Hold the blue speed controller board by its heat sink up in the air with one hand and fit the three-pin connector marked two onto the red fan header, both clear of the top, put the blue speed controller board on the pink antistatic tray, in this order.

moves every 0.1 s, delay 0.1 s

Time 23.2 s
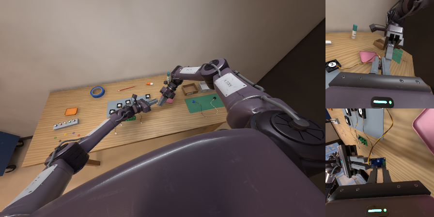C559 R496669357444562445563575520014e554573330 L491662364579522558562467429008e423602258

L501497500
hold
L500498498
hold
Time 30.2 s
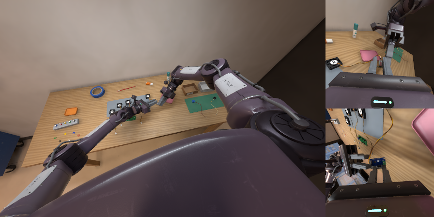C559 R496669357444562445563575520014e554573330 L490663363578522558562467429013e422603257

hold
L494497493
L489494488
L486490481
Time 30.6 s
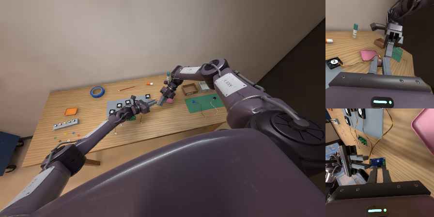C560 R496669357444562445563575520014e553573330 L487662360578522558562467429013e418603254

R500499498501500500500 L487484475e475502476
R502500501504499499500 L494476469e473501471
R505501505507499498500 L503469466501500500537
R508503510511498496500 L505472470
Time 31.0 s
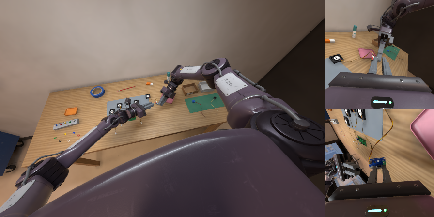C559 R497669358446565447564573524014e554573330 L485654350578523558563467429013e409603245

R510505514514497495500 L503480478
R512505517516497494500 L502489489
R513505518516497494500 L501497496
R513504519515496494500
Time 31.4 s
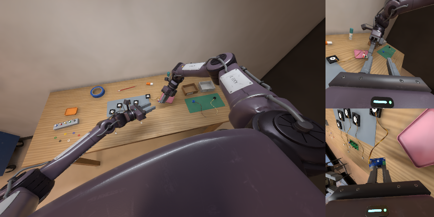C559 R501672365453579460567561541014e558569332 L486647343578522559563467429048e402602237

R513505518515496493500
R512504518515496493500
R512504518515495493500
R512504517515495492500
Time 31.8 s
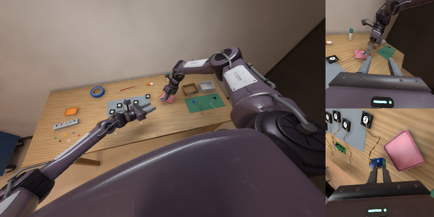C559 R507674375465591478569541559014e560564333 L486647343578522559563467429050e402602237

R512505516514495492500
R510506515514495492500e497502500
R509506513514495491500e498505499
R509507511513495491500e495503500
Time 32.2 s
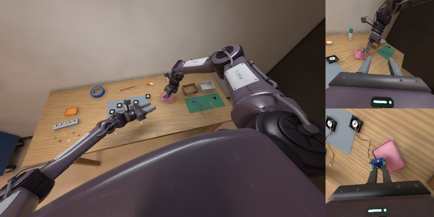C559 R511677382476597494568521570014e560562333 L486647343578522559562467429050e402602237

R507507509512495491500e493505500
R504509507510496493500e493510499
R503511504506498495500e491512498
R502507502
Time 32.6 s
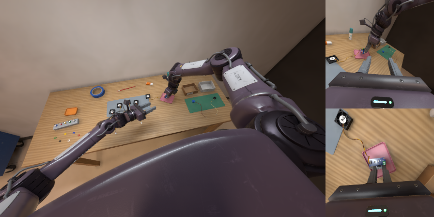C559 R514681386487599509565502576014e560564332 L486647343578522559562467429050e402602237

R501501500
R500498498501500500500
R500498498
hold
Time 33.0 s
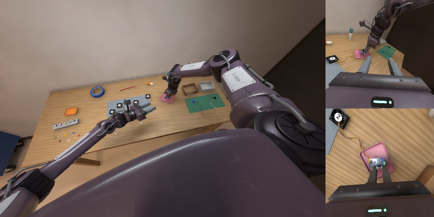C559 R514683386488599511565500576014e559566332 L486647343578522559562467429050e402602237

R500500499
R501504499501500501500
R501508499502500503500
R501509499
